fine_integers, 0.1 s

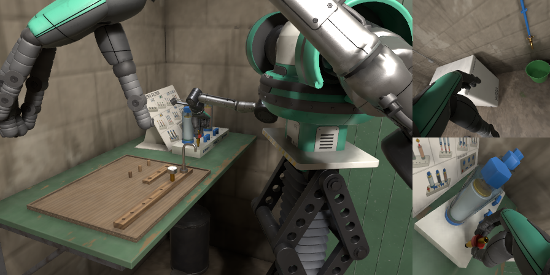R 208 -691 101, -2 2 -100, -34 -94 -2, 22, tips 15 26 124, 24 62 126, 7 63 125, -10 43 56, -22 42 51. L 418 426 462, 0 0 -100, -100 0 0, 96, tips 15 12 123, 21 -106 124, 4 -106 125, -13 -107 122, -28 -104 102. Base. Camera 332 748 542, -11 -95 -30, -99 11 1
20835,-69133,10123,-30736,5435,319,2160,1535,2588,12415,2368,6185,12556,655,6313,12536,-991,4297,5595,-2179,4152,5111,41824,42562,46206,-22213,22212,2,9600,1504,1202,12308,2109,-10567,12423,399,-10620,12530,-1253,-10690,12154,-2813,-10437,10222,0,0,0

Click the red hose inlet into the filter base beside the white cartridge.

20837,-69126,9596,-30694,5424,355,657,1730,5052,11656,2191,4949,12154,594,5169,12036,-1006,4238,5614,-2140,4152,5110,41808,42596,46196,-22212,22213,-2,9600,1504,1202,12308,2109,-10567,12423,399,-10620,12530,-1253,-10690,12154,-2813,-10437,10222,3,-7,-1
